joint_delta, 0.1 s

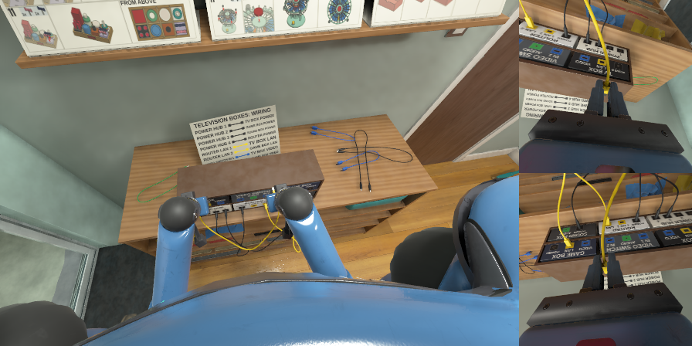R joints -25 -15 144 -10 -102 17, 378 -117 238, 47 3 -88, -7 100 -1, 13. L joints -21 -12 143 -12 -105 20, 393 143 243, 46 3 -89, -7 100 0, 13. Torso joints 742. Base. Camera 99 -9 873, 52 -9 -85, -17 -99 0

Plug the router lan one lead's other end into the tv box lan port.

R498501499499499501487 L503500500501501498487 B500500500
